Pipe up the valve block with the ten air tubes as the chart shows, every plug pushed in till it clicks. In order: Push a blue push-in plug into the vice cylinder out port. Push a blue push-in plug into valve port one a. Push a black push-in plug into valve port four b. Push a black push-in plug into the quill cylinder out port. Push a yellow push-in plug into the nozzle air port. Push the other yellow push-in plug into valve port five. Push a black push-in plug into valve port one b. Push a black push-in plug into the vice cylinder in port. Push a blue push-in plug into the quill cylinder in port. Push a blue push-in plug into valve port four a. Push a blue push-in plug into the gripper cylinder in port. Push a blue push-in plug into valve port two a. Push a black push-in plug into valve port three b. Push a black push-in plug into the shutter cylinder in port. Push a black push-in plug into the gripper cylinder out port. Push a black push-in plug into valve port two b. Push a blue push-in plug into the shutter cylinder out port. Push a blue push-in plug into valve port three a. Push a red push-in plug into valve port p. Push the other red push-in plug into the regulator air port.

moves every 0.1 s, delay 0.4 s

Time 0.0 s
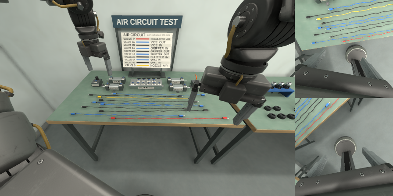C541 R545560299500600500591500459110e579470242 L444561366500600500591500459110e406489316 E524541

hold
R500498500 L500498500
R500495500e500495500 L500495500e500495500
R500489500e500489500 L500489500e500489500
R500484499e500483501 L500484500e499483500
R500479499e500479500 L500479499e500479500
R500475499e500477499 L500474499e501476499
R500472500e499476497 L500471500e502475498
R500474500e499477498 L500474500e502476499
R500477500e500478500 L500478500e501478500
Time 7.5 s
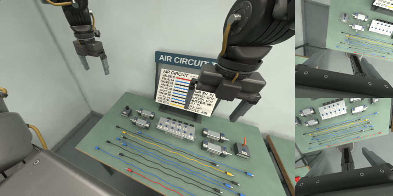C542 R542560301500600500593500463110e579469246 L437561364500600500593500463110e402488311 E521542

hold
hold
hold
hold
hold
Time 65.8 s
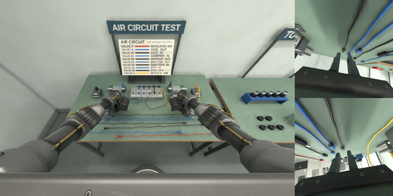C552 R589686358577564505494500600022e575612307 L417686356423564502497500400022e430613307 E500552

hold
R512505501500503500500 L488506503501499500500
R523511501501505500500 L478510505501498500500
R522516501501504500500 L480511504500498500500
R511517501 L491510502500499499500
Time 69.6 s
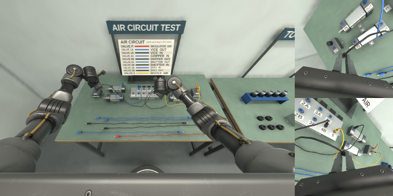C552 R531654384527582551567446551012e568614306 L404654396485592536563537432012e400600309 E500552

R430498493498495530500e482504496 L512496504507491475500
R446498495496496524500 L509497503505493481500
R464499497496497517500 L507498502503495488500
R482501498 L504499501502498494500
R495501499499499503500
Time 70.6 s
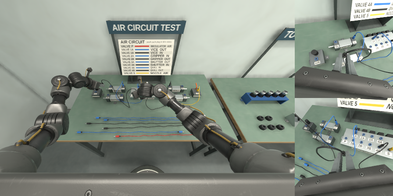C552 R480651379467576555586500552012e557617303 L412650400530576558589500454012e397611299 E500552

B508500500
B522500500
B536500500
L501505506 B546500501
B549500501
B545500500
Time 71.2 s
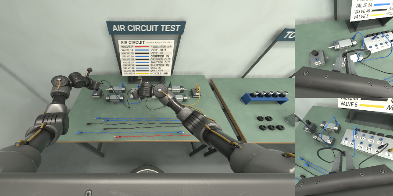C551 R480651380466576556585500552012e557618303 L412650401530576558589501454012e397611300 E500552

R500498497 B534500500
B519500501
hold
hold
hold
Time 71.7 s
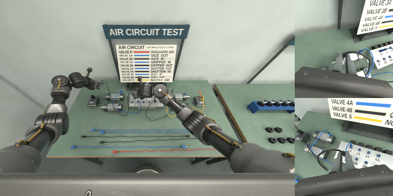C552 R480653378467577554585500552012e557617298 L413652399530577557589500454012e397610294 E500552

hold
hold
hold
hold
hold
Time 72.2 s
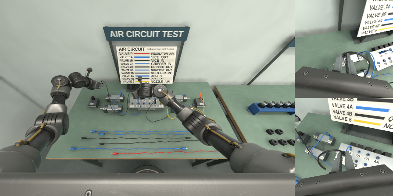C551 R480651380466576556585500552012e557618305 L412650401529576558589501454012e397611301 E500552

hold
hold
hold
R502513502 L500512502
R505526500 L500523500
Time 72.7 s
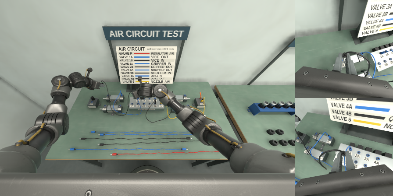C551 R480651379466576555585500552012e557617303 L412650400530576558589500454012e397611299 E500552

R508540499 L501537499
R510548499 L500544499
R509546499 L500542500
R507536500 L499533501
R504519500 L499517501
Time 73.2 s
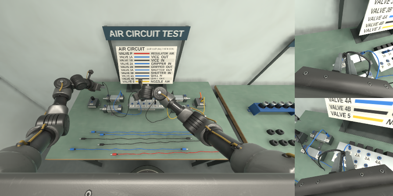C552 R481658379467577555585500552012e558618302 L412657400530576557589500454012e398611298 E500552

L500506499
hold
hold
R500500500
hold
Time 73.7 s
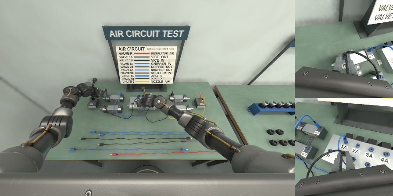C552 R484676379466576555585500552012e560621299 L412672400530576558589500454012e400613298 E500552

L500500501
L500500501
L501499501
hold
hold
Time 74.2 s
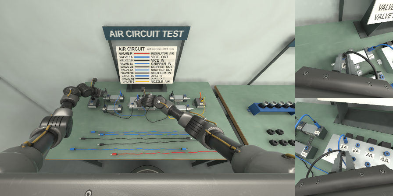C552 R484676379466576555585500552012e560621299 L412672400529576557589500454012e400614298 E500552

L500500500
hold
R497500499 L500501499
R491500498 L501503499
R489500498 L502505498
R490500499 L501505499
R494500500 L500504500
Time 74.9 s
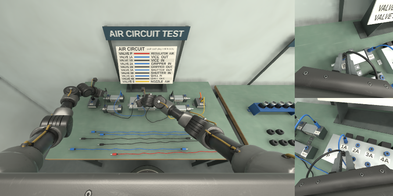C552 R484676379466576555585500552012e560621299 L413672400530576557589500454012e400613298 E500552

R498501500 L500503500
R500504500 L501505500
R501507500 L501509499
R501507500 L500509499
R500505500
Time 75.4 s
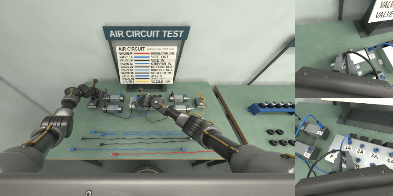C552 R480676379467576555585500552012e557621299 L413674400530576558589500454012e401614298 E500552

hold
hold
hold
R500508500 L500508500
R500513500 L500513500
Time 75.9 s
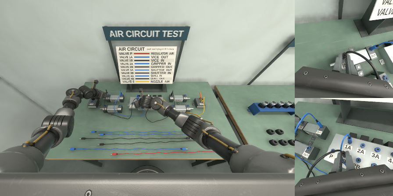C551 R480678379466576556585500552012e556621300 L413677400530576558589501454012e401614299 E500552

R500516500 L500516500
R500517500 L500517500
R500517500 L500517500
hold
hold
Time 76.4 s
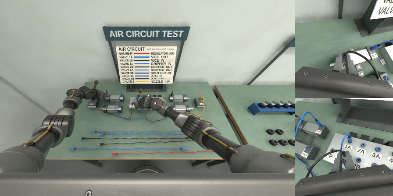C551 R480679379466576556586500552012e555621300 L413678401530576558589501454012e401614300 E500552

hold
hold
R500507500 L500507500
R500502500497499498510 L500502500497500501510
R500501500 L500501500
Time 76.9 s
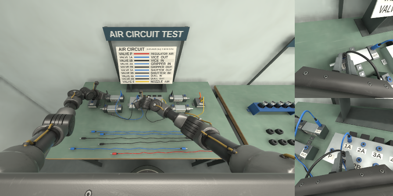C551 R480680380466575557586500552012e555621300 L413679402530575559589501454012e402613301 E500552

R500501500499500499500
L500497500500500500500
R501497497e503498502 L499496498
R504488492e513501500 L496487493
R509475486 L492475485
R514459477 L488459475
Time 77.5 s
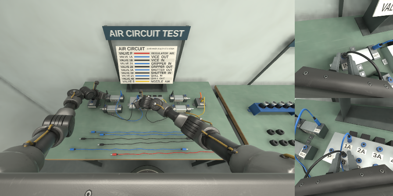C552 R481680378467576555585500552022e556621298 L413680400529576557589501454022e402613298 E500552

R517447471 L485447469
R516448474 L486449472
R511461482 L490462480
R506480493 L495480491
R502494500
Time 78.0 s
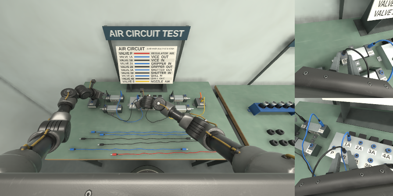C552 R483671373467577555585500552022e563623296 L410670394529576558589501454022e397617291 E500552

hold
R500499500
hold
hold
hold
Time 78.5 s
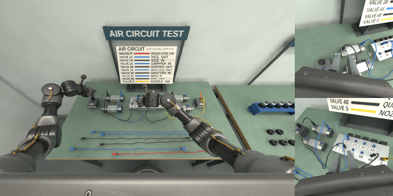C552 R488655365467576555585500552022e566627292 L406654386529576558589501454022e391617287 E500552

B499500500
B491500500
B477500500
B462500500
B452500500
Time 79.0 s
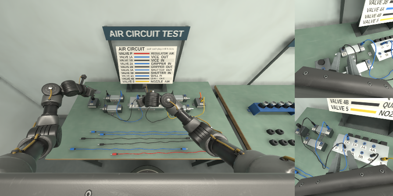C551 R488654366467576555585499552022e565627293 L406654386529576558589501454022e390617288 E500552

B446500500
B447500501
B455500501
B467500500
B483500500
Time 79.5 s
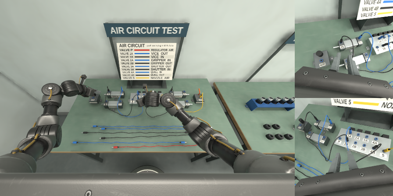C552 R488655365467577555585500552022e565627290 L406655385530577557589500454022e391617285 E500552

hold
hold
hold
hold
hold
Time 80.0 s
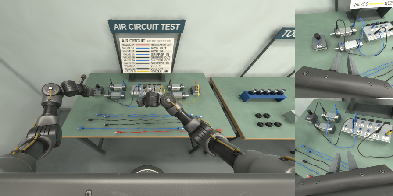C551 R488654366467576556585499552022e565627294 L406653387529576558589501454022e391617289 E500552

hold
hold
hold
hold
hold
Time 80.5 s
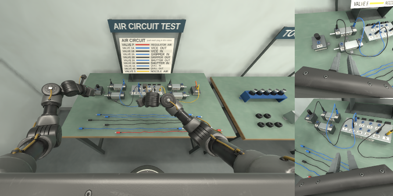C551 R488654366467576555585499552022e565627293 L406654387529576558589501454022e391617288 E500552

R501500499500500499500 L500500499500500501500
R508504498501500494500 L500505499499501504500
R518509498502500487500 L501512499497503509500
R536518498502500476500 L501523496494506518500
R551526497500499467500 L501532493491509527500
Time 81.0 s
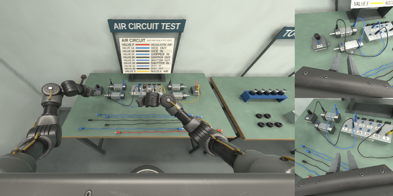C552 R488654365467576555585500552022e565627292 L406654386529576558589501454022e391617287 E500552

R564532497495497462500 L501536489487512532500
R570534497488494461500 L502535485483514534500
R573534498482491464500 L501532481480516534500
R573532498477489466500 L501529478478517533500
R574530498473487468500 L500525476476518532500
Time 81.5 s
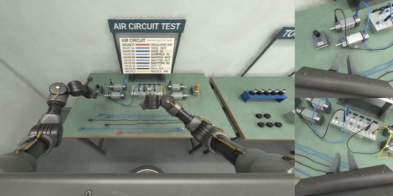C552 R501661364490582557581473552022e569625294 L406662385515586550583517446022e392617289 E500552

R572526497471485470500 L501521475476519531500
R572521495470483472500 L501517473476520531500
R570516493470482473500e503476525 L501513472477519529500
R567511490471481474500 L501510472478518528500
R563506489474482475500 L502509472480516526500
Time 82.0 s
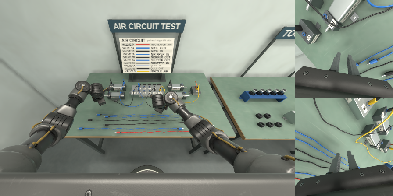C552 R537677364536587533545453576022e566625295 L406678375471594520547532418022e402612300 E500552

R548503489480487480500 L502506479485512520500
R531500492487492487500 L502503485490508513500
R515500495493496493500 L501501492495504506500
hold
L500500500500500500500
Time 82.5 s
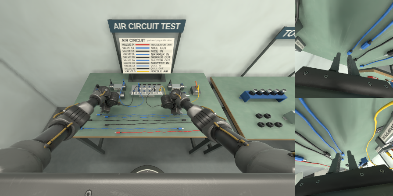C552 R571685360569572509501487599022e569615305 L406685362431573503505509401022e418612306 E500552

R500500500
hold
hold
hold
L500500499
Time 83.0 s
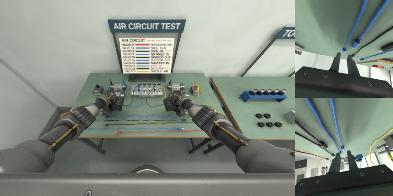C552 R580685358577564506492500600022e569614307 L407686358423564502497500400022e423613306 E500552

hold
hold
hold
R513505502500502500500 L489505500500499500500
R524510503500505500500 L478510500
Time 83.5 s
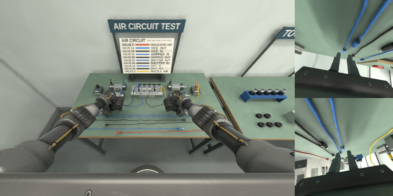C552 R580686358577564506493500600022e569614306 L407686358423564502497500400022e422613306 E500552

R523511503 L479514500500499500500
R511510502 L488516500
R504506503 L496512500500500500500
R501503505 L499506499500500500478
R500505504
R500508503
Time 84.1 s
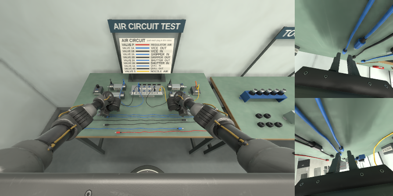C552 R587689359577564502497500600022e571612308 L401690358423564501499500400022e420612306 E500552

R500510502
R500510502
R500510502501500502477
hold
hold
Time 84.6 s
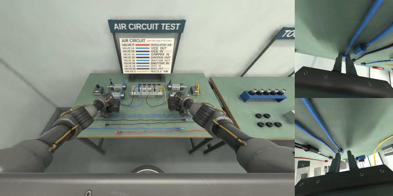C551 R588690361578563502497500600023e569611310 L400693358423564501499500400012e421613307 E500552

hold
hold
hold
hold
hold
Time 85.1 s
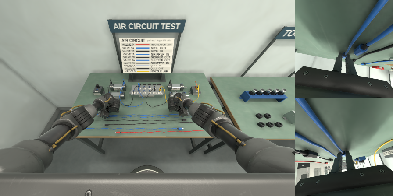C551 R587692361577564502498500600012e568611309 L399692357423564500499500400012e420612307 E500552

R500497500 L502497501
R499490502501500501500 L504490503502500499500
R502479510503502503500 L510478511508498499500
R506468518507505505500 L517468518515496498500
R511461528512507509500 L527461529523494494500
R515459537516509513500 L535459536530493491500
